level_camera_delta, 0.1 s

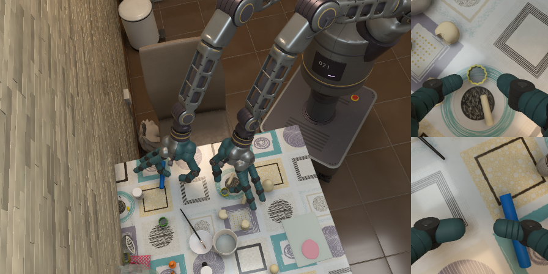R -259 1618 639, -22 88 -43, -96 -10 28, 37, tips 0 -34 208, 37 165 206, 0 31 210, -37 165 206. L -29 1593 599, -29 87 -40, -76 5 64, 51, tips 0 42 232, 37 -165 206, 0 -38 235, -37 -165 206. Camera 1669, -7 89 46, 100 7 0

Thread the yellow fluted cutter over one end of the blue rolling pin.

R496501503500498500501t500500500i500500500m500500500r500500500 L499502498500500500499t500500500i500501500m500500500r500501500
